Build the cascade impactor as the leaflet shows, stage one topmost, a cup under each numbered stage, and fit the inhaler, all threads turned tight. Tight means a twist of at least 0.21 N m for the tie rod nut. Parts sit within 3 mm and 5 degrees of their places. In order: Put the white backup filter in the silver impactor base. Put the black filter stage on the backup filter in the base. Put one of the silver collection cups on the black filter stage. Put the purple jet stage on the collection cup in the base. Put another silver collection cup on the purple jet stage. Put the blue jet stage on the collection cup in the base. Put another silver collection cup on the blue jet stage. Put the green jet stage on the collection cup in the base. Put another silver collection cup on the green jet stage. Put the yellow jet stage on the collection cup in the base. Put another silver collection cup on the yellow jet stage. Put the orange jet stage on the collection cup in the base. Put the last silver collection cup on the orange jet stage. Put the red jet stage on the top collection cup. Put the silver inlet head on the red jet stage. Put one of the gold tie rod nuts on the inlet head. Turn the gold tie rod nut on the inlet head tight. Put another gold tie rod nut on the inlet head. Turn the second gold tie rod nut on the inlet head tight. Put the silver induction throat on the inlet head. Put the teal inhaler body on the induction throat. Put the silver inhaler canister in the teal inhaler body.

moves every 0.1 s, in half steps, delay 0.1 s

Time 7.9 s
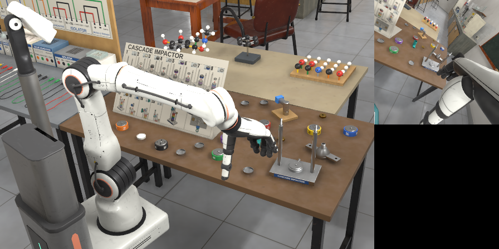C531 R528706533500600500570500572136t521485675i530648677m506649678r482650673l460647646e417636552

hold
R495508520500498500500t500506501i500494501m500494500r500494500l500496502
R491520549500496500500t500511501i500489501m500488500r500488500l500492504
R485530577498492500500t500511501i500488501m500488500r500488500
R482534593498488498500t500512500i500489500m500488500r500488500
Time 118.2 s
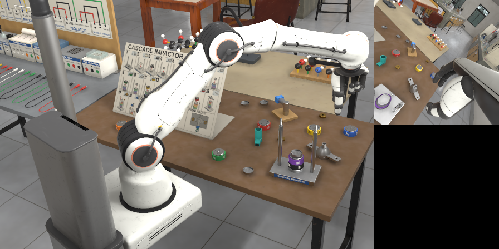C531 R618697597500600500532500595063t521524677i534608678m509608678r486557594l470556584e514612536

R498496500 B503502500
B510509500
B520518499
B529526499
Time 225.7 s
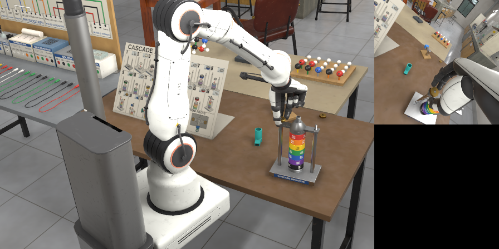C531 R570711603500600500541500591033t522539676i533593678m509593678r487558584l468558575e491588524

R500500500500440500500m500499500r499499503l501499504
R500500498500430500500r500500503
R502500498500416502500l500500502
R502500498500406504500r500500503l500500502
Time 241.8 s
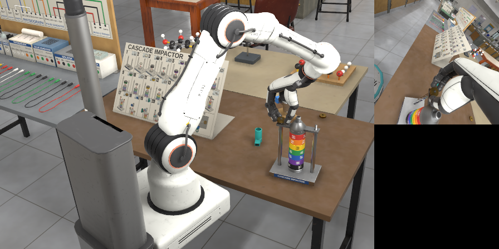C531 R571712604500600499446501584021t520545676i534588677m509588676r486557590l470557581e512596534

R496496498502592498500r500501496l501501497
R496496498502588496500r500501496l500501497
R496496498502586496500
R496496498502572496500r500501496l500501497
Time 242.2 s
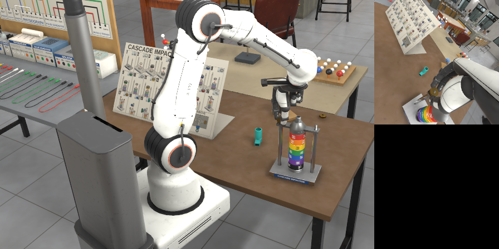C531 R570712603499600499512501599021t521545676i534588678m509588677r486558585l470558577e496589526

R496496498500558496500
R496498500500546498500t502506499i499497499m500498500
R496498500500532498500t500501500i500499500m500499500r500500501l500500501
R498498498500512498500t500499500i500501500m500501500r500499502l500499502
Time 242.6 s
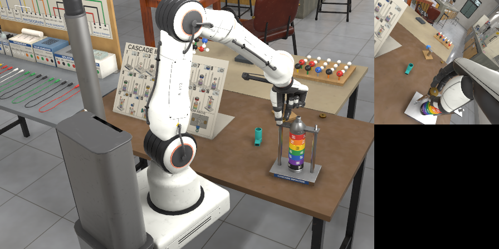C531 R570712603499600500551500586022t521545676i534588678m509588677r486558582l470559574e489588523

R498498500500484498500t500498500i500501500m500501500
R498498498500464498500t500498500i500502500m500502500
R500498498500448498500
R502498498500438500500
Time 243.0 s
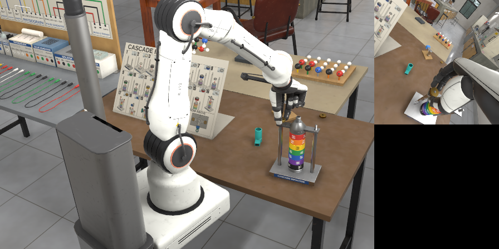C531 R570712603501600500538500593026t520543676i534590678m509590677r486557584l469558576e492588524

R502498500500428502500
R502500498500418502500t501499500i500501500m500501500r500499503l500500502
R502500498500410502500r500500506
R502500498500406502500t501498500i500502500m500502500l500499502
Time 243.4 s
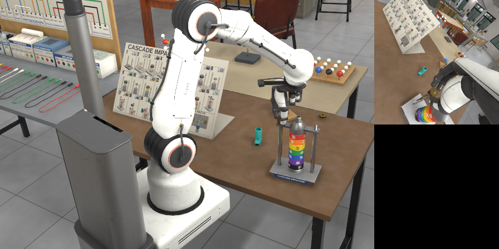C531 R570711603502600500481500598027t521542676i534591678m509591677r486557585l469558577e506593530

R502500500498406504500t500504501i500496500m500496501r499500507l501498507
R500502500496408504500t500503500i500498500m500499500l501498506
R500502498496420504500t500501500i500499500l501499505
R500500498498452504500t500501500i500499500m500499500
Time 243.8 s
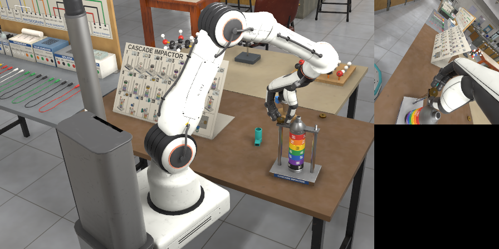C531 R571712604502600501422501562024t521544677i534589678m509590678r486557593l470556584e520602540

R500500498498494502500t501506499i499497500m500496500r500501499l500500499
R498500498498542502500t501510498i499495499m500494499r500500496l500500496
R498498498498578502500t501512497i499494498m500494498l501501496
R498498496500592500500r500500496l501501496
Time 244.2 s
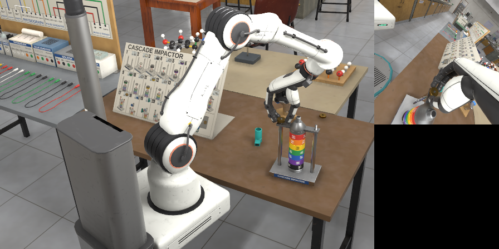C531 R571712604500600499434501575021t521545676i533588678m509588678r486557590l470556581e517600537

R496498496502590498500r500500496l501501496
R496496496502592498500r500501496
R496498498502592498500r500501496l500501497
R496498498502586496500r500501496l500501497
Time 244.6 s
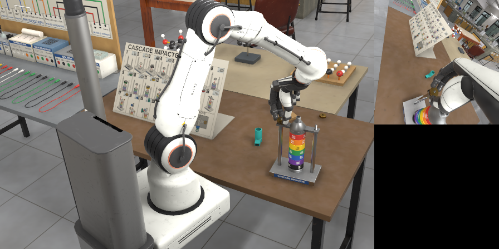C531 R570712603499600499496501600021t520545676i534587678m509588678r486557586l470557577e502591529

R496496498502580496500
R496496498502566496500r500501496l500501497
R496498498500554496500t502510497
R496498500500538496500t501504499i500498500m500498499r500500499l500500499
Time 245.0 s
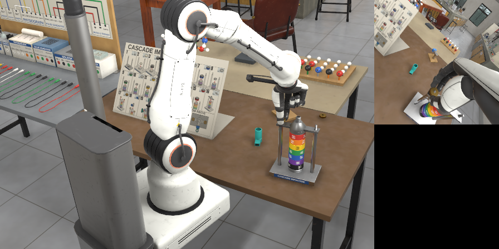C531 R570712603499600500542500591021t520545676i534588678m509588678r486558582l469558574e490588524

R498496500500524498500t500499500i500499500m500499500r500499502l500499502
R498498500500512498500t500499500i500501500m500501500
R498498500t500498500i500502500m500501500
Rt500498500i500503500m500502500
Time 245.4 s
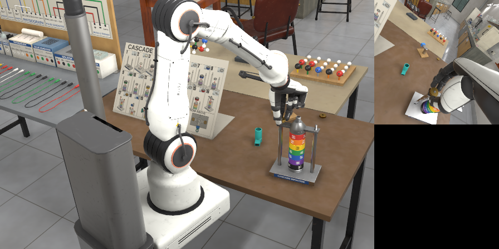C531 R570712604500600500556500583024t520544676i534588678m509589678r486557583l469558575e488588523

R500498498t500497500i500503500m500503500
Ri500501500
Rt501499500i500501500r500500503l501500502
Rr500500506
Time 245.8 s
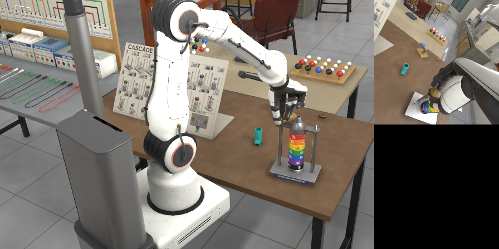C531 R570711604501600500556499583030t520541676i534591678m509592678r486557583l469558575e488587523

R500500498t501500500i500501500
Rr500500506l500499502
Rr500500503l500499502
Rr500500503l500499502
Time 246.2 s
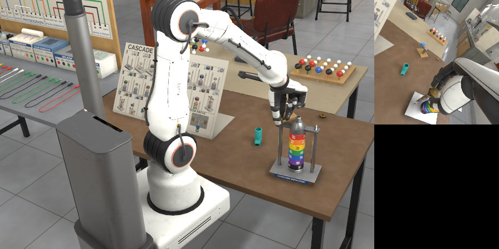C531 R570712604501600500556499583030t521541676i534592678m509593678r486557591l469557578e488588523

Rr500500502l500500502
R500500498500494500500l500500502
R500500498500478500500l501500502
R500498498500462500500r500500501l501500502
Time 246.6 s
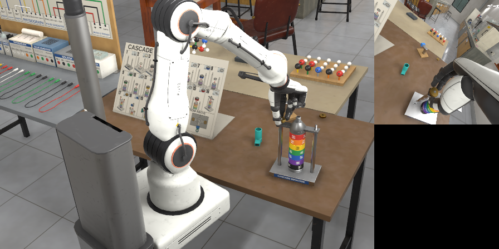C531 R570712603501600500549500587030t521541676i534592678m509593678r486557593l469556581e489588523

R500496500500448500500l500500502
R500498498500438502500l500500502
R502500498500430502500
R502500500500420502500l501499501
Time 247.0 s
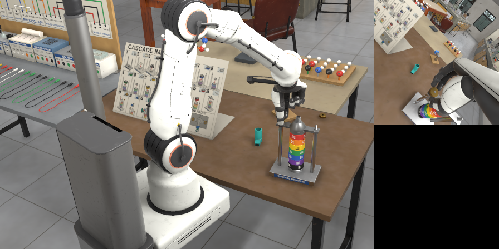C531 R570712603501600500513500599030t521541676i534592678m509593678r486557594l469556583e498590527

R502500500500410502500l501499501
R502500498500406504500
R502500498498406504500t501504500i500496500m500495499
R500502500498406504500i500495500
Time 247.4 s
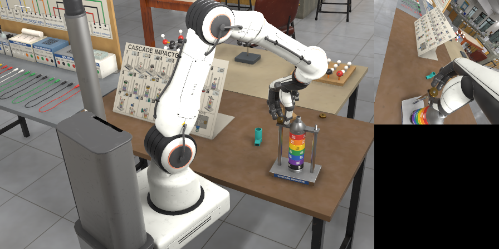C531 R571712603502600501448501585030t521541676i534592678m509593678r486557594l470555584e514598535

R500502500498420504500t501504500
R500500498496452504500t500501500i499500500m499500500r500500499
R498500498496492502500t500505498i499499499m499499499r500501497l500501497
R498500496498542502500t500509497i499496498m500497498r500500496l501500496
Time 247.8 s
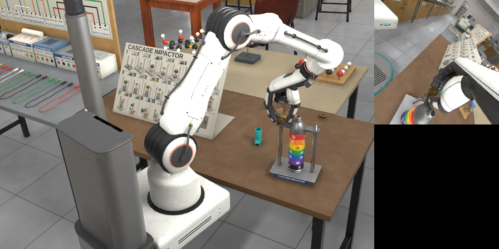C531 R571712604501600500414501551024t522544677i534590678m509589678r486557594l470555584e521604542

R498498496500578500500m500496498r500500496l501501496
R498496496502592500500t501508498i499495499m500495499r499500496l501501496
R498496498502590498500r499500496
R498496498502590498500i499496499r500500496l500501497
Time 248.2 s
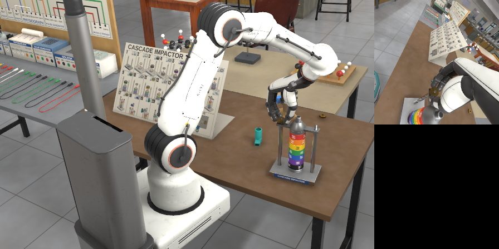C531 R571712603499600499455501589020t521546675i534588678m509588677r486557588l470557579e510595533

R496496498502590498500r500501496l500501497
R496498498502586496500m500497499r500501496l500501497
R496496498502580496500
R498496498500564496500r500501497l500501497
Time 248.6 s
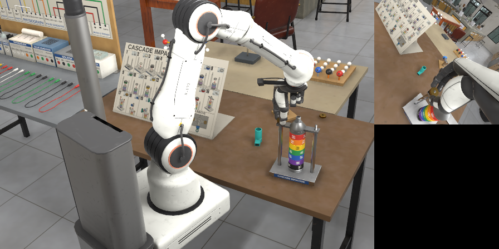C531 R570712603499600500520500598020t521546676i533588677m509587677r486558584l470558575e495589525

R498498498500552496500t502507499
R498498500500538496500t501503499i500498499m500499499r500500499l500500499
R498496500500522498500t500499500i500499500m500501500r500499502l500499502
R500498498500498498500t500499500i500501500
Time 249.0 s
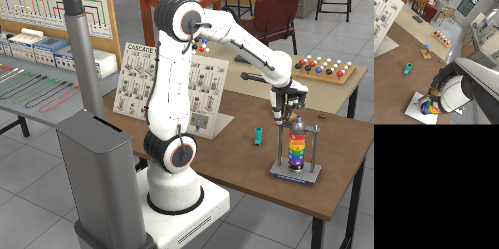C531 R570712603500600500553500585021t521546676i534588677m509588677r486558581l469559573e489588523

R500498498500472498500t500498500i500502500m500501500
R500498500500454500500t500498500m500502500
R500498500500442500500
R502498498500434500500
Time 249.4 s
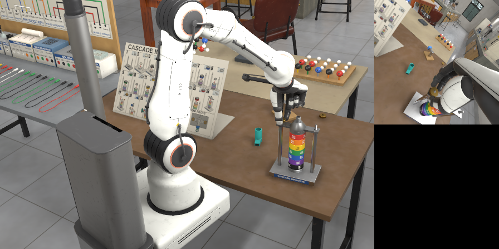C531 R570712603501600500532500595026t521543676i534590677m509590677r486557583l469558575e494589525

R502500498500424500500
R502500498500414502500i500501500m500501500r500500502l501500502
R500500500500408504500r500500503
R502500498498406504500t501500501i500500501m500499501r499500510l501497509
